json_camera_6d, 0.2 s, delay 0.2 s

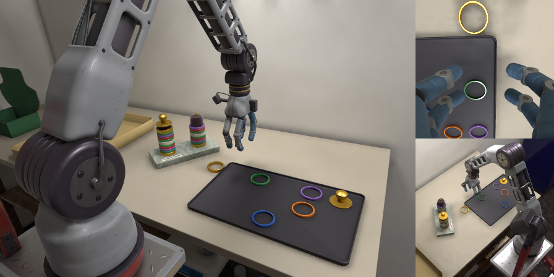R 101 6 909, 7 90 44, 54 -40 74, 53, tips 18 -35 146, 18 35 146, -18 34 146, -18 -35 146. Base. Camera 524, -7 -90 -44
{"arm": {"position": [0.101, 0.006, 0.909], "rotation": [-0.841, -0.186, 0.508, 0.537, -0.403, 0.742], "gripper": 0.053, "thumb": [0.018, -0.035, 0.146], "index": [0.018, 0.035, 0.146], "middle": [-0.018, 0.034, 0.146], "ring": [-0.018, -0.035, 0.146]}, "base": [0.000, 0.000, 0.000]}

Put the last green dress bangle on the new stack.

{"arm": {"position": [0.150, 0.070, 0.879], "rotation": [-0.841, -0.186, 0.507, 0.536, -0.401, 0.742], "gripper": 0.054, "thumb": [0.018, -0.035, 0.146], "index": [0.018, 0.036, 0.146], "middle": [-0.018, 0.034, 0.146], "ring": [-0.018, -0.035, 0.146]}, "base": [0.000, 0.000, 0.000]}
